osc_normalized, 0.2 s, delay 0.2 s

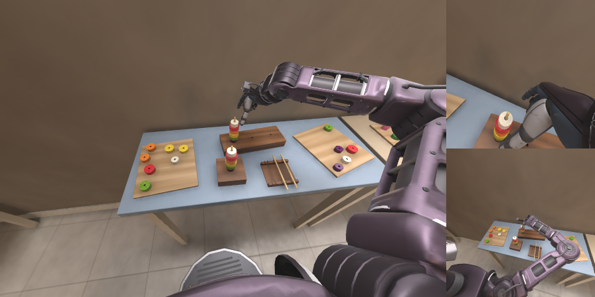R 541 -167 1033, 6 37 -93, 99 -15 0, 57, tips 13 -9 104, 12 86 104, 5 37 63, -9 34 55, -18 34 49. Base. Camera 127 -18 1353, 64 -13 -76, -20 -98 0

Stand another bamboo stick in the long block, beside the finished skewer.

[-0.134, -0.080, 0.005, -0.046, -0.019, 0.201, 0.32, 0.005, 0.044, -0.035, 0.007, -0.035, -0.008, 0.000, 0.000, 0.000, 0.000, 0.000, 0.000, 0.000, 0.000, 0.000, 0.000, 0.000, 0.000]
